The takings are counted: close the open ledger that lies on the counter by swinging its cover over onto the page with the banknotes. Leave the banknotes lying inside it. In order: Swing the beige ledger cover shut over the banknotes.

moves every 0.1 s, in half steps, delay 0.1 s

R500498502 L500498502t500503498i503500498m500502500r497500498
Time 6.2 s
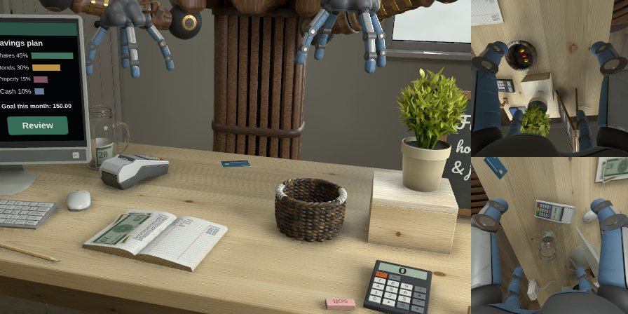C519 R429555595503600497405502469195t500390679i609500679m500609679r391500679e358509671 L564541549494600497465501594195t500610679i610500679m500390679r390500679e646496615

Lt500521488i509500495m500508502r491500495
Lt500523487i509500496m500517505r491500496
Lt500523484m500518504
Lt500515489m500518504
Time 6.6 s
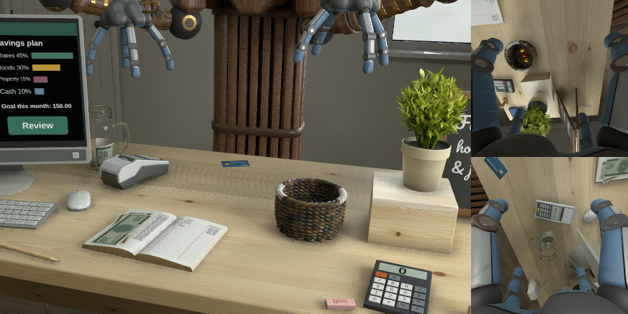C519 R429555595503600497405502469195t500390679i609500679m500609679r391500679e358509671 L564541549494600497465501594195t500633665i619500675m500405683r381500675e646496615

Lt500508493m500515502
Lm500512501
Lm500509500
Lm500507500
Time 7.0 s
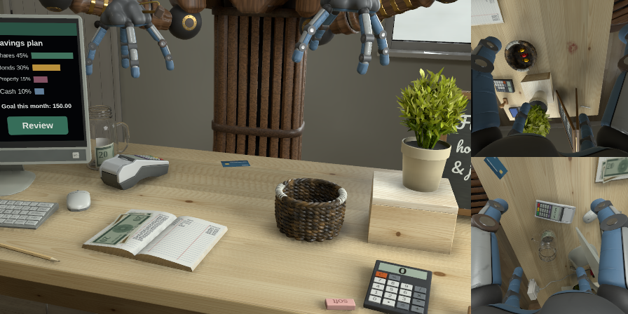C519 R429555595503600497405502469195t500390679i609500679m500609679r391500679e358509671 L564541549494600497465501594195t500641658i619500674m500421685r381500674e646496615

Lm500506499
Lm500505499
Lm500505499
Lm500505499
Lm500505498
Lm500504498
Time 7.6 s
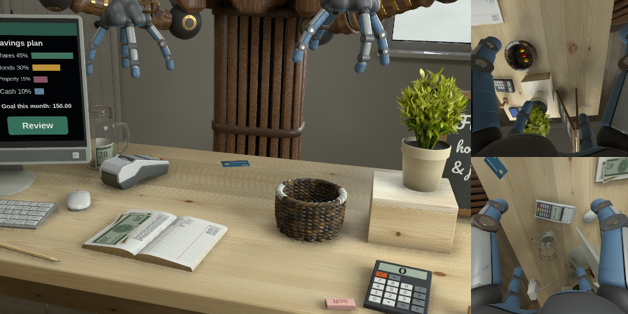C519 R429555595503600497405502469195t500390679i609500679m500609679r391500679e358509671 L564541549494600497465501594189t500641658i619500674m500433682r381500674e646496615

L500498504m500504498
L499496506m500505498
Lm500505498
Lm500504498
hold
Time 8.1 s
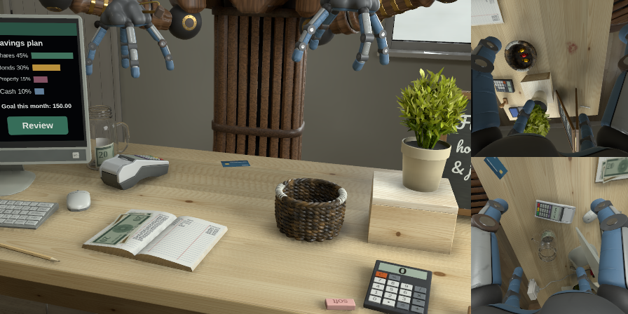C519 R429555595503600497405502469195t500390679i609500679m500609679r391500679e358509671 L564541549494600497465501594183t500641658i619500674m500439679r381500674e646496616

hold
R505500531e493472525 L475508486496496504500
R510500559e490458543 L451520467493492507500
R513498572e486474545 L436526456491492509500
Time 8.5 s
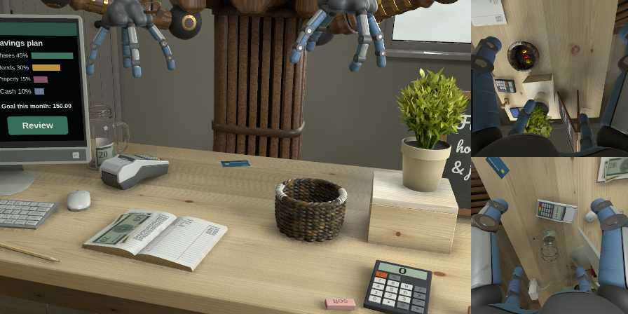C519 R430555601503600497405502469195t500390679i609500679m500609679r391500679e357504676 L558543545491599495462502592182t500641658i619500674m500440679r381500674e644497612

R511498567 L429530449491490511500
R506498541 L425532444489488511500
R503500514 L423532444489488511500e456524458
L423532444489488513500e456524460
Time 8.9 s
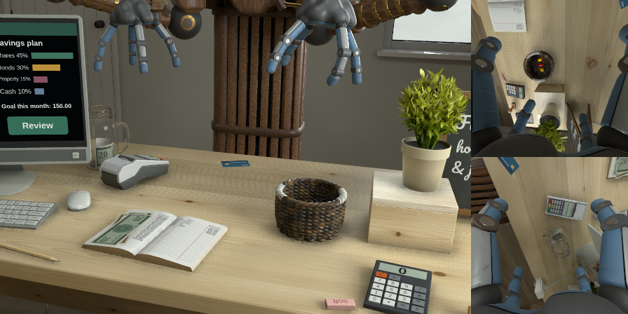C519 R432555609503600496405502469195t500390679i609500679m500609679r391500679e355503682 L542550533485598487454504589182t500641658i619500674m500440679r381500674e635502603

L425532444487490513500e458528462
L425532444487490513500e457530464
L425532446487488513500e453530463
L425532446487488513500e449532463
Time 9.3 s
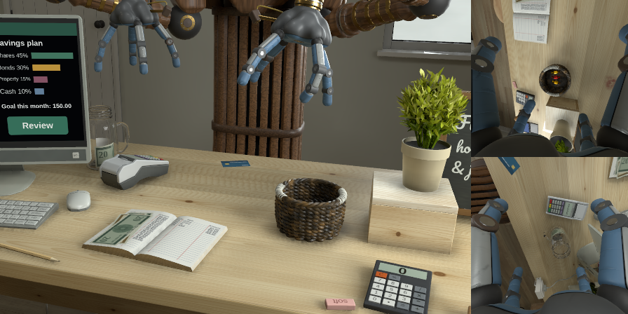C519 R432555610503600497405502469195t500390679i609500679m500609679r391500679e355503682 L526558520478595478446506584182t500641658i619500674m500440679r381500674e625508595

L425532446487490513500e447530465
L425532444489490513500
L425532444489488513500
L425532444487488513500
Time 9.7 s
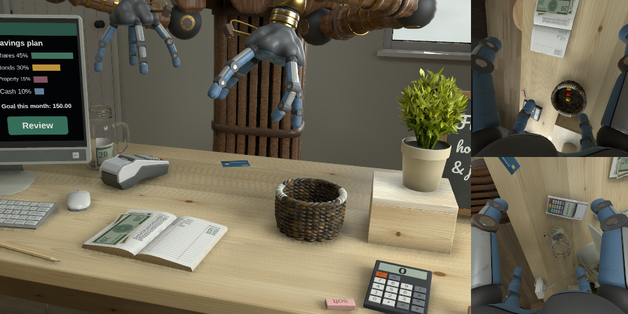C519 R432555609503600497405502469195t500390679i609500679m500609679r391500679e355503682 L509565507472591470439507579182t500641658i619500674m500440679r381500674e614514588

L425532446487488513500e438528472
L425532446487488513500
L425530444487488513500
L425532444487488513500
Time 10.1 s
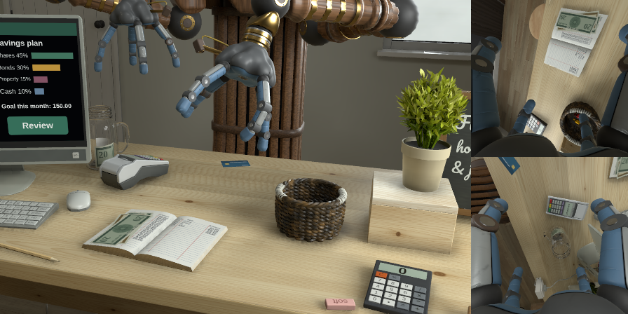C519 R432555610503600497405502469195t500390679i609500679m500609679r391500679e355503682 L492572494467586460431507572182t500641658i619500674m500440679r381500674e601520583

L425532444487488513500e430532481
L425534446487488513500e425534483
L425530446485488513500e425538487
L425534446485486515500e419538488
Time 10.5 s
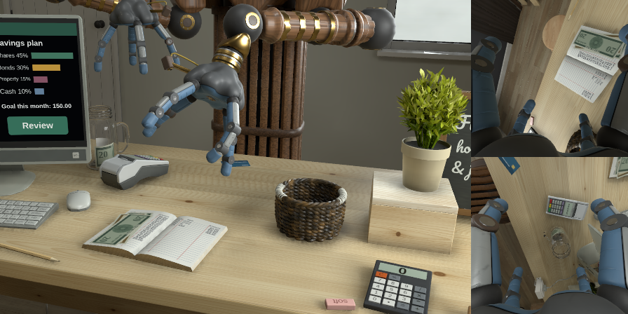C519 R432555609503600497405502469195t500390679i609500679m500609679r391500679e355503682 L475579482464579450424506565182t500641658i619500674m500440679r381500674e585527579

L425532444485486515500e418540494
L425532444485486515500e414544500
L427532447484486517500e404542499
L429534449485486515500e399544506
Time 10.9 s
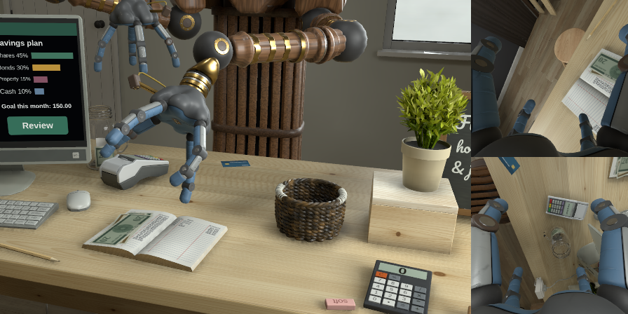C519 R432555610503600497405502469195t500390679i609500679m500609679r391500679e355503682 L458587469462570439417503556182t500641658i619500674m500440679r381500674e566535578

L432528451485486515500e396538512
L444526460487488513500
L459516470489490509500
L481508484
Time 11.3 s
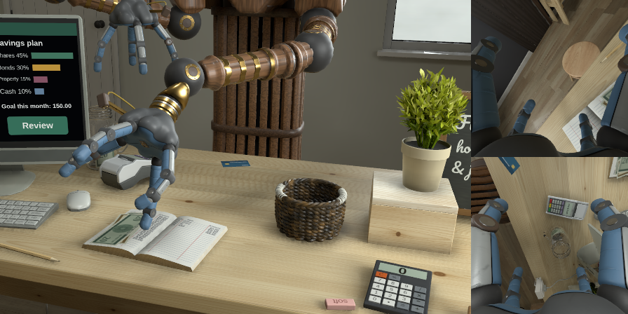C519 R432555610503600497405502469195t500390679i609500679m500609679r391500679e355503682 L445592459462562431413500549182t500641658i619500674m500440679r381500674e547541581

hold
L504496502
hold
hold
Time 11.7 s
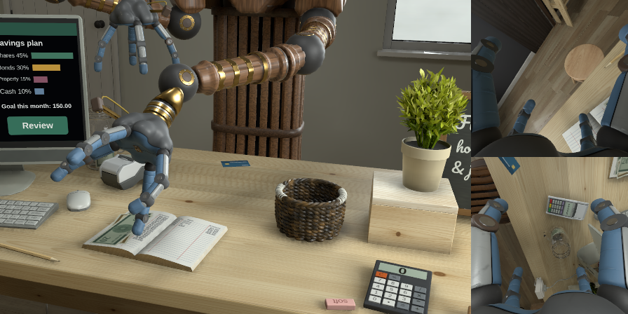C519 R432555610503600497405502469195t500390679i609500679m500609679r391500679e355503682 L445592458462560430412501548182t500641658i619500674m500440679r381500674e546542582

L502498502
hold
R504496502
hold
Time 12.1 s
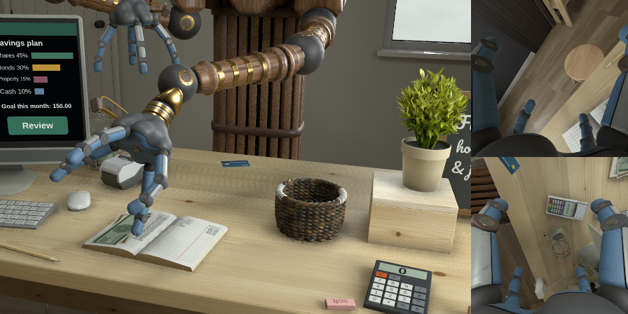C519 R432555610503600497405502469195t500390679i609500679m500609679r391500679e355503682 L445592458462560430412501548182t500641658i619500674m500440679r381500674e546542582

hold
hold
L499514492
L496532482
L496542483
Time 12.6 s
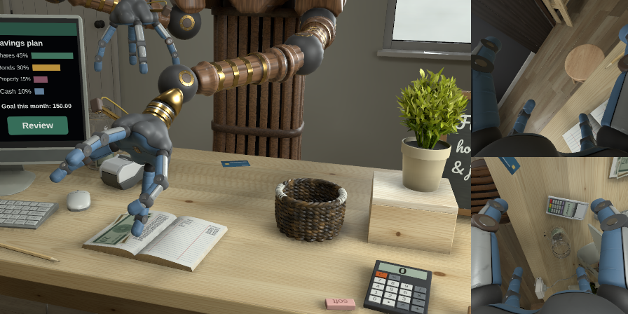C519 R432555610503600497405502469195t500390679i609500679m500609679r391500679e355503682 L444595456462561430412500548182t500641658i619500674m500440679r381500674e540544583

L499538490
R504498502 L502530498
L505526509
L510516525506500499500
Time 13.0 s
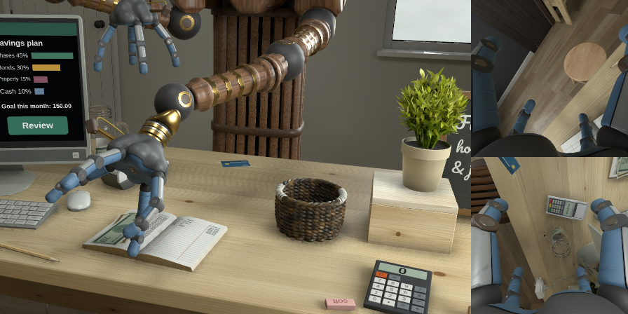C519 R432555610503600497405502469195t500390679i609500679m500609679r391500679e355503682 L443603454462561430412500548182t500641658i619500674m500440679r381500674e534548586

L514508542513500495500
L515504550515500491500e527486489
L512502545515500491500r497500498
L509472529511500495500r495500497
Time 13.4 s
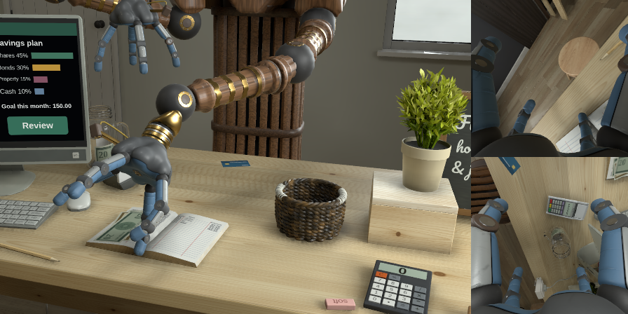C519 R432555610503600497405502469195t500390679i609500679m500609679r391500679e355503682 L445606462465568435412501548182t500641658i619500674m500440679r383500675e542546583

L512450517508500497500r494501496
L528462525517496494500r497500498
L544496542529494489500r501500501
L553514553533492487500r503500502
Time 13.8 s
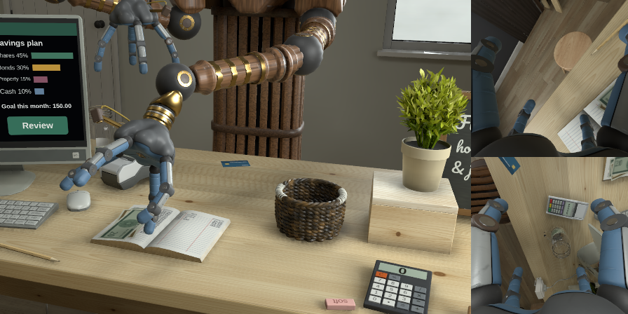C519 R432555610503600497405502469195t500390679i609500679m500609679r391500679e355503682 L449600467470576442411500546182t500641658i619500674m500440679r378500672e546541581

L557520558536492485500e502488502
L558524560536492485500e496490500
L558524560536492485500e490498501
L558526560536492485500e484502502
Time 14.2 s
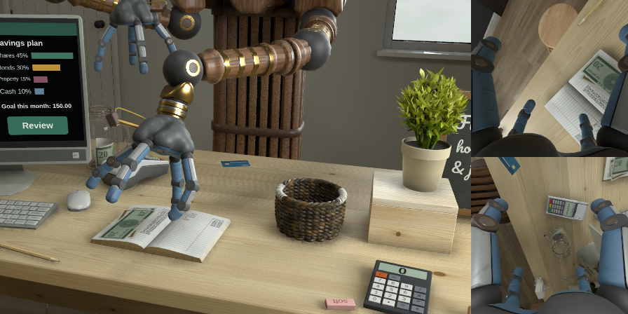C519 R432555610503600497405502469195t500390679i609500679m500609679r391500679e355503682 L462606480481590462409498541182t500641658i619500674m500440679r380500674e551539580

L559524558538492486500e477504506
L559526558538492484500e473504505
Re502506496 L559526558536492483500e469508507
L551516549529494487500
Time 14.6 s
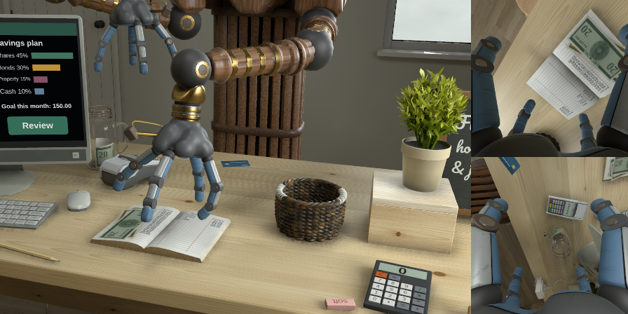C519 R432555610504600497405502469195t500390679i609500679m500609679r391500679e355504682 L474612493493599486406498535182t500641658i619500674m500440679r381500674e551539580

L542514540525494490500
L526516525515496493500
L509504511
L502498504502500498500
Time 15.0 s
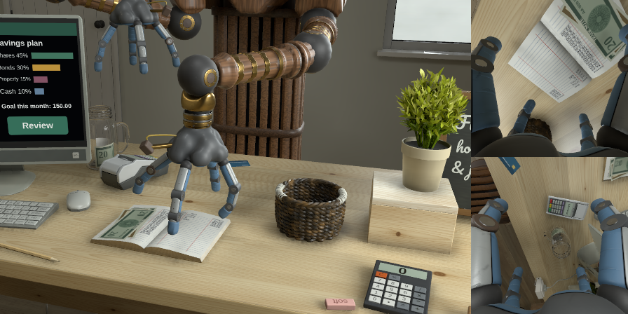C519 R432555610503600497405502469195t500390679i609500679m500609679r391500679e355503682 L481615500499600500405499532182t500641658i619500674m500440679r381500674e550540581

hold
L502498504
hold
hold
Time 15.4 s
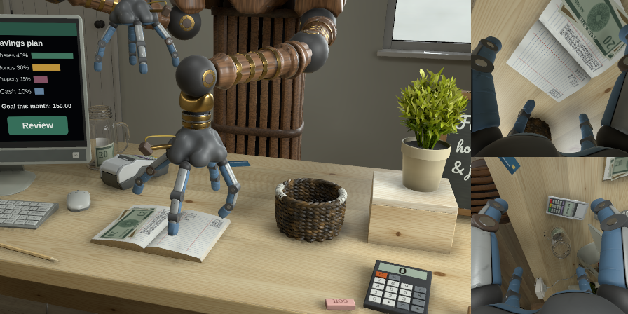C519 R432555610503600497405502469195t500390679i609500679m500609679r391500679e355503682 L481615500499600501405499532182t500641658i619500674m500440679r381500674e549540581

hold
hold
L504498502
L506498503
hold
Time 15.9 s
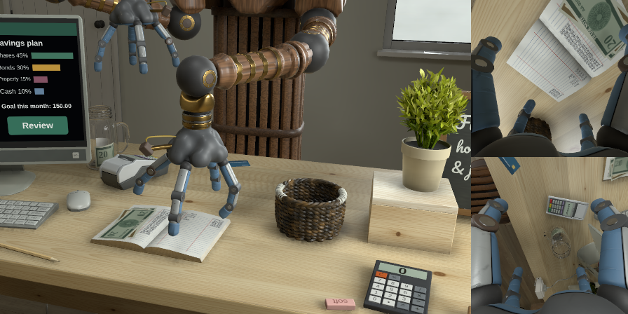C519 R432555610503600497405502469195t500390679i609500679m500609679r391500679e355503682 L481615500500600500405499532182t500641658i619500674m500440679r381500674e549540581

hold
hold
L504524498500498500500
L505546494
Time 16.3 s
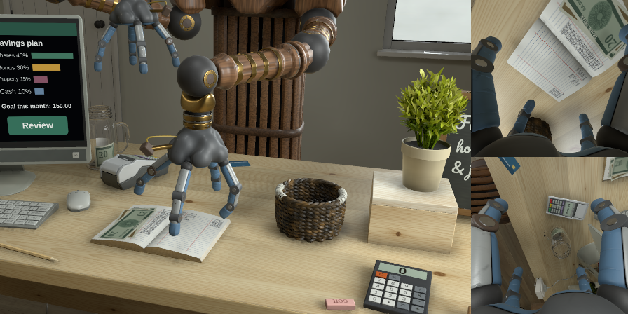C519 R432555610503600497405502469195t500390679i609500679m500609679r391500679e355503682 L482617500500600501405499531182t500641658i619500674m500440679r381500674e548541581

L503548494
L502538498
L504530502
L504524504
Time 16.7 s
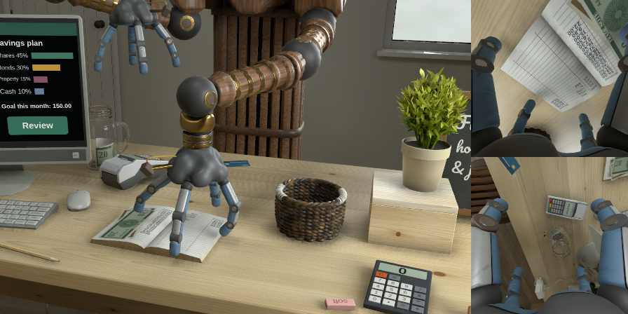C519 R432555610503600497405502469195t500390679i609500679m500609679r391500679e355503682 L482626498500600501405499531182t500641658i619500674m500440679r381500674e544546583

L504514504
hold
hold
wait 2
Li492500504r508500504
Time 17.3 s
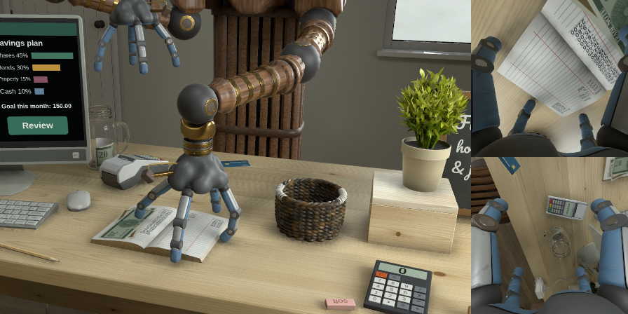C519 R432555610503600497405502469195t500390679i609500679m500609679r391500679e355503682 L482628498500600501405499531182t500641658i619500674m500440679r381500674e544547583

Li487500505r515500506
Li483500506r517500506
Li485500505r516500505
Li488500503r512500503
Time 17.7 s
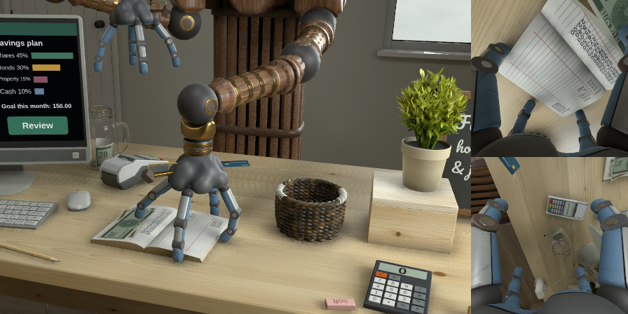C519 R432555610503600497405502469195t500390679i609500679m500609679r391500679e355503682 L482628498500600501405499531182t500641658i604500680m500440679r397500680e544547583

Li485500503r512500502
Li483500504r515500503
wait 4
L503498506
hold
hold
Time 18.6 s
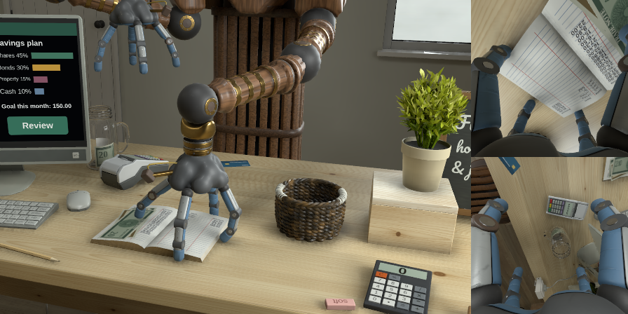C519 R432555610503600497405502469195t500390679i609500679m500609679r391500679e355503682 L482628499500600500405499531182t500641658i603500681m500440679r398500680e544547583

hold
L504488504
L504478504
L502466504
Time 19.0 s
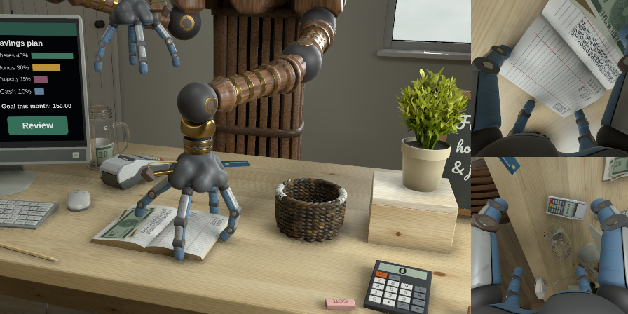C519 R432555610503600497405502469195t500390679i609500679m500609679r391500679e355503682 L482626499500600500405500531182t500641658i603500681m500440679r398500680e545546582

L499460506e486474501
L493454507e484474502
L489452507e479480506
L487458509e475484508
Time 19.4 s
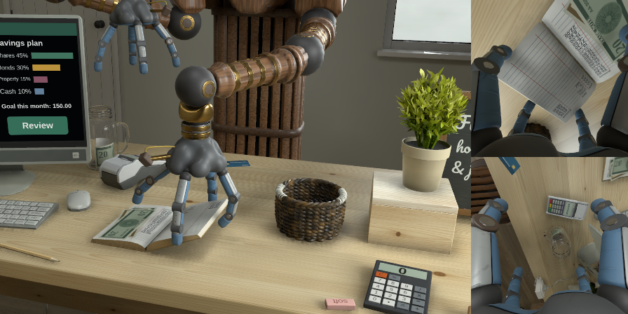C519 R432555610503600497405502469195t500390679i609500679m500609679r391500679e355503682 L480617499500600500405500531182t500641658i603499681m500440679r398500680e545541582

L485462509
L485470509
L487476509
L493486507
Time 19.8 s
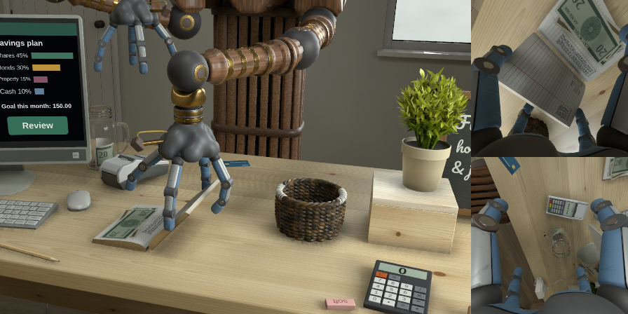C519 R432555610503600497405502469195t500390679i609500679m500609679r391500679e355503682 L476611500500600501405500531182t500641658i603500681m500440679r398500680e542538582

L499494506
hold
hold
Lt500496504m500510501
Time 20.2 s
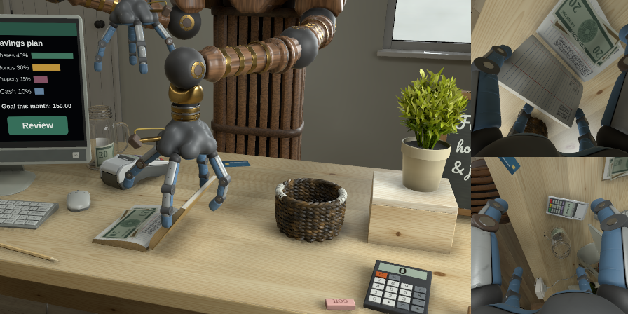C519 R432555610503600497405502469195t500390679i609500679m500609679r391500679e355503682 L476611501500600501405500531182t500641658i603500681m500440679r398500680e542538582

Lt500479516
Lt500477516m500510501
Lt500475514m500511499
Lt500474511
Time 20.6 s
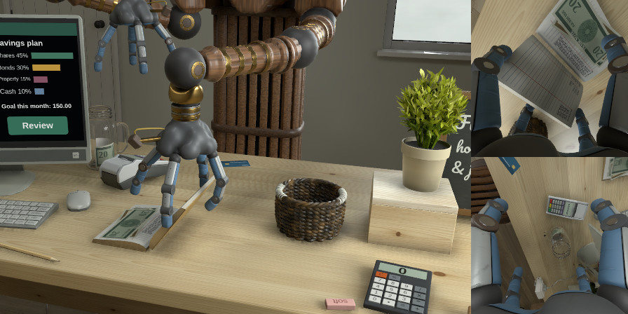C519 R432555610503600497405502469195t500390679i609500679m500609679r391500679e355503682 L476611501500600501405500531146t500617675i603499681m500452680r398500680e542538582

Lt500473509
Lt500473507
Lt500473504
Lt500472502
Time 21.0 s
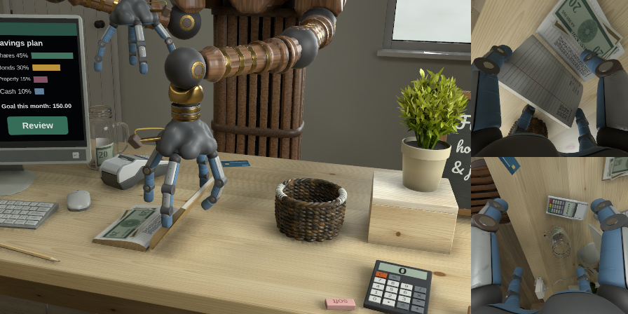C519 R432555610503600497405502469195t500390679i609500679m500609679r391500679e355503682 L476611501500600501405500531105t500582686i603499681m500457679r398500680e542538582

Lt500471500
Lt500471497
hold
Lt500476494i508500498r494500499
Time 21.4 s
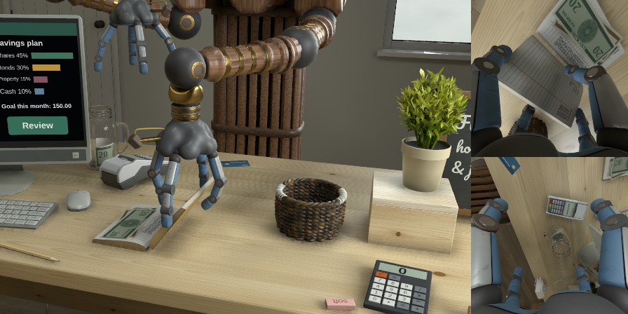C519 R432555610503600497405502469195t500390679i609500679m500609679r391500679e355503682 L476611501500600501405500531069t500546684i603499681m500457679r398500680e542538582

Lt500490502i517500493r483500493
Lt500490502i517500493r483500493
Lt500490501i517500492m500501500r483500492
Lt500485498i516500491m500502500r484500492
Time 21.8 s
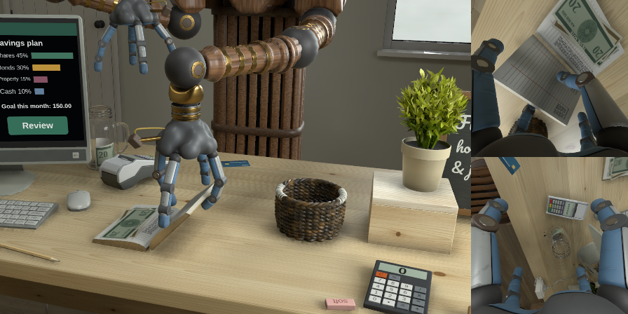C519 R432555610503600497405502469195t500390679i609500679m500609679r391500679e355503682 L476611501500600501405499531054t500530684i620499674m500457679r381500674e542538582

Lt500483496i515500491m500503500
Lt500485495i513500491m500503500r492500495
Lm500503500r496500498
Lm500502499
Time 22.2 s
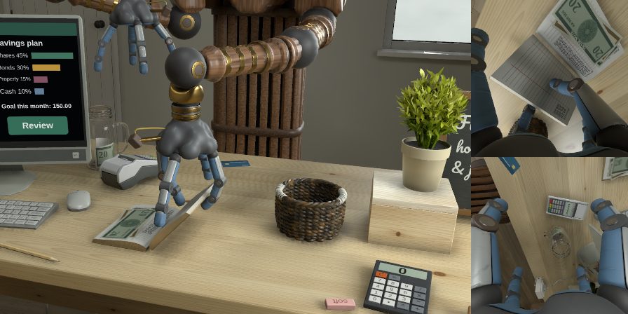C519 R432555610503600497405502469195t500390679i609500679m500609679r391500679e355503682 L476611501500600501405499531033t500511679i637500664m500459679r369500667e542538582

hold
Lm500500498
Li501500500m500499499
Lm500497500
L502498504498498500500m499497501
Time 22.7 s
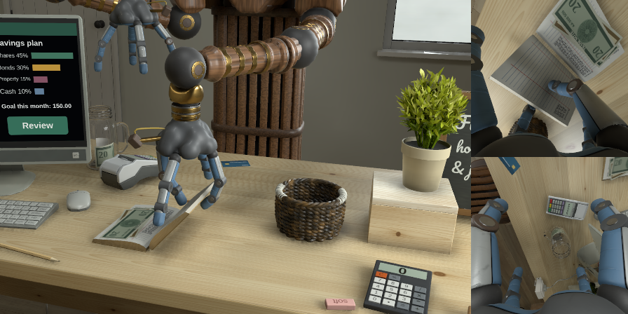C519 R432555610503600497405502469195t500390679i609500679m500609679r391500679e355503682 L476611501500600501405499531032t500510679i639500662m500458678r368500667e542538582

L489490509494498501500m499497502
L476482516490500503500
L470472521485500505500m500502501
L471466527482502504500m501506500e543484492
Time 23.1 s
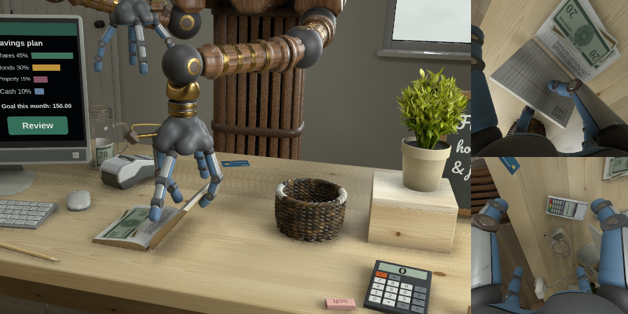C519 R432555610503600497405502469195t500390679i609500679m500609679r391500679e355503682 L472608502499600495405500530037t500510679i639500662m499454680r368500667e548537581

L470466539482506504500m501510498
L467470551483512504500m501510496
L464478559490518503500m501507496
L466484561494520499500m500500498
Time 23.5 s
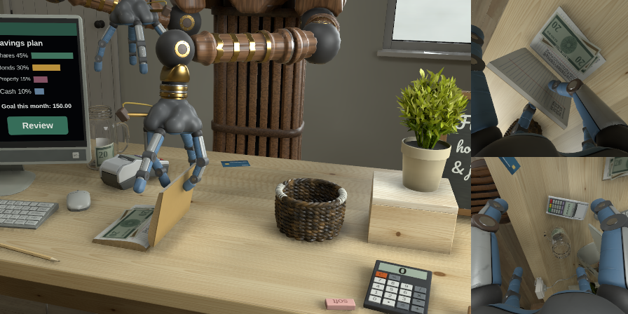C519 R432555610503600497405502469195t500390679i609500679m500609679r391500679e355503682 L464602511495598481407502536027t500510679i639500662m501464678r368500667e557534579

L469502553497522494500m499495501
L474518540497524488500m499494502e469498505
L477522530497526486500i500500499m499495502
L478514522497524488500i501500498m500497501r500500499
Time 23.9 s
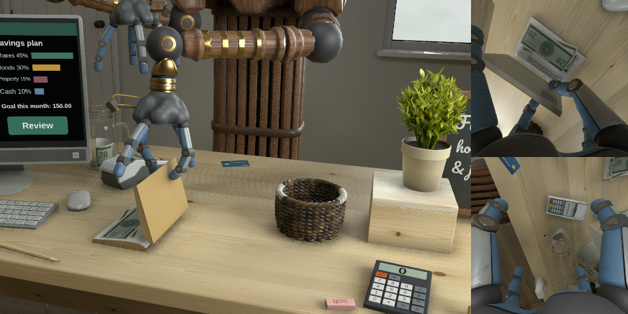C519 R432555610503600497405502469195t500390679i609500679m500609679r391500679e355503682 L457604521498598479415509552031t500510679i639500662m500460678r368500667e553533580

L489506513499514492500
L497500506t500499500
hold
hold
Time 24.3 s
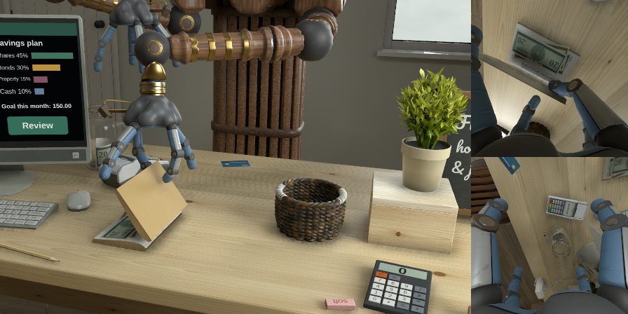C519 R432555610503600497405502469195t500390679i609500679m500609679r391500679e355503682 L455605523501597478421514559033t500510679i640500661m500458679r368500666e551533580

Lt500499500
hold
hold
L502498500
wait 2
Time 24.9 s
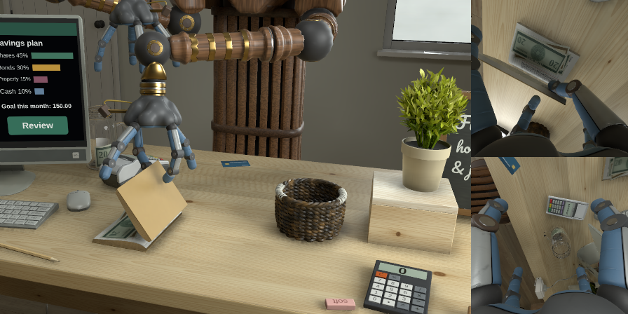C519 R432555610503600497405502469195t500390679i609500679m500609679r391500679e355503682 L455605523501598478420514559032t500510679i640500661m500458679r368500666e550533580

hold
Lm500488501r512500508
Lm500483504r516500509
Lm500483503r516500508
Lm500483502r517500507
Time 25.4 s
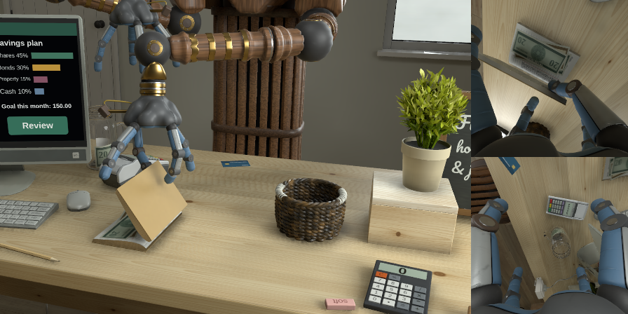C519 R432555610503600497405502469195t500390679i609500679m500609679r391500679e355503682 L455605523501598478420514559045t500510679i640500661m500445681r380500673e550533580

Lm500483501r517500506
Lm500483500r517500505
Lm500483500r517500505
Lm500483499r518500504
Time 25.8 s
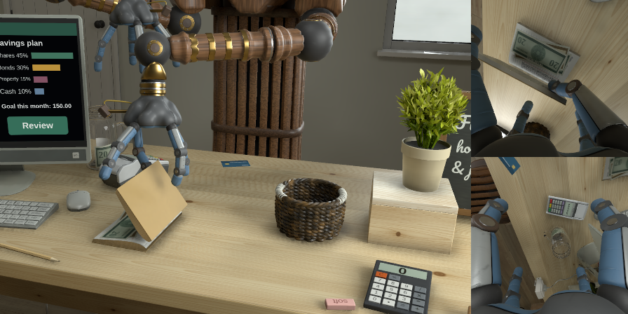C519 R432555610503600497405502469195t500390679i609500679m500609679r391500679e355503682 L455605523501598478420514559065t500510679i640500661m500425683r400500680e550533580

Lm500483498r518500503
Lm500483497r516500502
Lm500483496r512500501
Lm500483495r509500500
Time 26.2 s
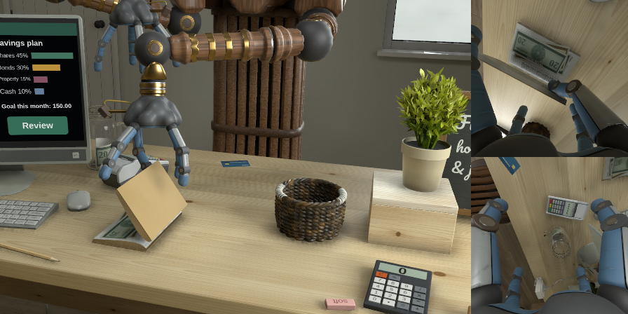C519 R432555610503600497405502469195t500390679i609500679m500609679r391500679e355503682 L455605523501598478420514559086t500510679i640500661m500404680r420500684e550533580

L500500502m500483494r506500499
L491506505500500498500m500483494r505500499
L479514510m500484493r505500499
L467524513498500498500m500484492r505500498
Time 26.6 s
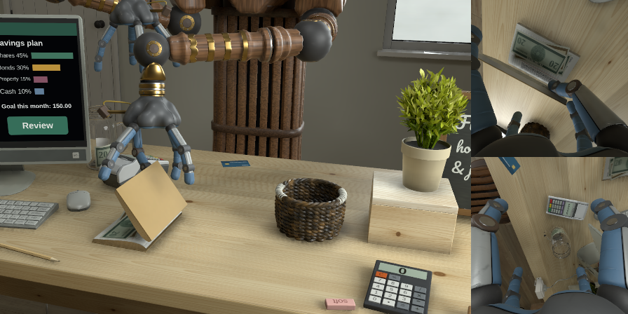C519 R432555610503600497405502469195t500390679i609500679m500609679r391500679e355503682 L453606523501598478421514559107t500509679i640500661m500383674r429500683e547534581

L462530514t500501500m500484491r505500498
L462534514m500486492r504500498
L469536513m500489493r505500498
L475536510t500499499r505500498e463518512
